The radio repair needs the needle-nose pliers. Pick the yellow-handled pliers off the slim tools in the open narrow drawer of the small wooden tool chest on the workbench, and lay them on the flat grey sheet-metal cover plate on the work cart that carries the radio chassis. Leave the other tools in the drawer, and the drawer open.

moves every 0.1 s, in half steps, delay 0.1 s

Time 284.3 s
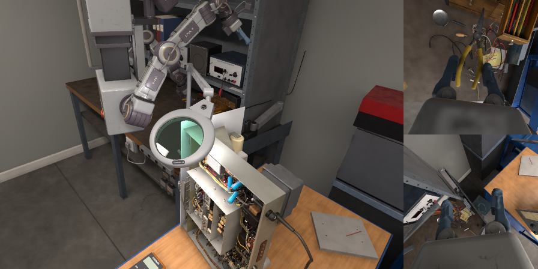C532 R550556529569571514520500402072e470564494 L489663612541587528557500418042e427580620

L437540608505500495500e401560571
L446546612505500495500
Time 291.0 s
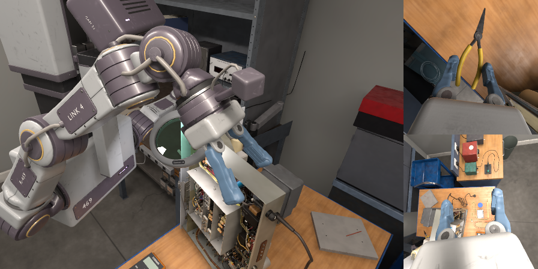C532 R519556309557571460442500418072e440564342 L559686467557581487478500402043e483619506

B515503495
B505502497
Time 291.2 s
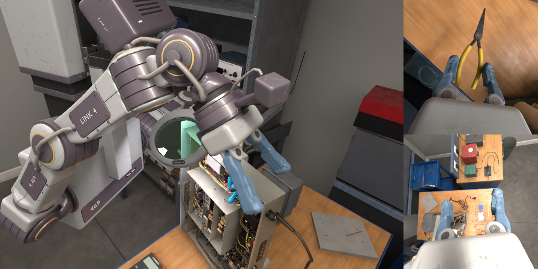C532 R523556306557571459441500419072e444564341 L566686463557581486477500403043e490619504

B499505493
B495511483
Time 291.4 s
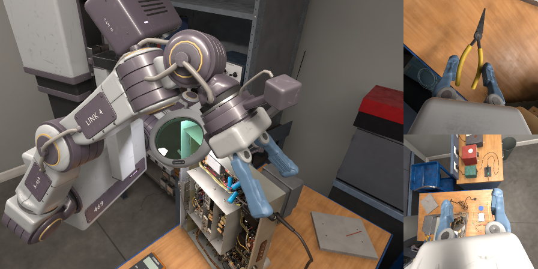C532 R525556305557571459441500419072e446564340 L568686462557581486476500403043e492619503

B494520472
B492528460
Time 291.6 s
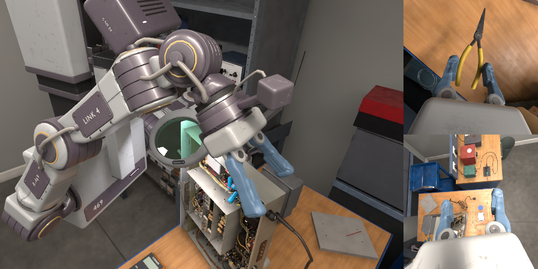C532 R522556305556571457439500421072e444564342 L569686461557581485474500403043e494619504

B491535450
B489541442
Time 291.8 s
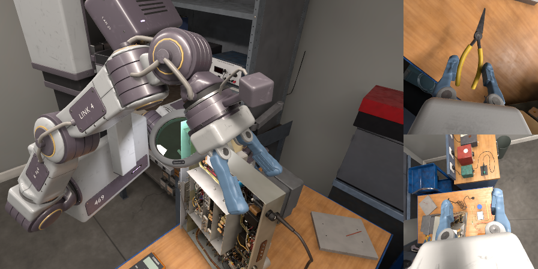C532 R517556306553571454435500424072e442564347 L573686459556581482469500405043e501619506

B488547435
B487551429
